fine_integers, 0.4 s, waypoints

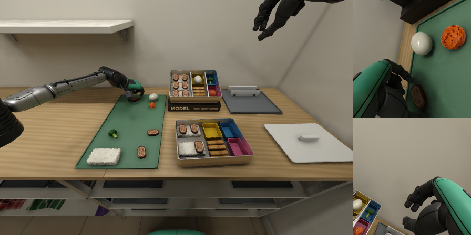R 527 -221 362, 57 0 -82, 82 0 57, 14, tips 15 32 124, 24 62 126, 7 62 125, -10 40 66, -21 40 59. L 739 231 26, 29 28 -92, -72 70 -2, 41, tips 15 -9 125, 15 -85 125, 6 -43 74, -10 -40 66, -22 -39 60. Base. Head 0 34. Camera 153 -1 401, 74 -1 -67, -1 -100 0
52672,-22077,36170,18786,18687,5874,1449,1495,3213,12428,2385,6163,12574,662,6161,12490,-1012,3993,6605,-2147,3951,5920,73871,23132,2640,-10726,25278,1990,4059,1454,-878,12478,1509,-8525,12534,645,-4350,7404,-971,-3995,6595,-2158,-3911,5960,0,0,0,-61,5908

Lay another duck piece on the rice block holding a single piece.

52636,-22082,36191,18784,18687,5876,1495,1489,3118,12456,2389,6212,12577,653,6092,12574,-1019,4037,6564,-2125,3956,5917,73874,23138,2099,-10726,25278,1989,4110,1461,-858,12477,1512,-8544,12535,644,-4351,7414,-975,-4000,6523,-2118,-3918,5904,-11,6,1,-48,5896
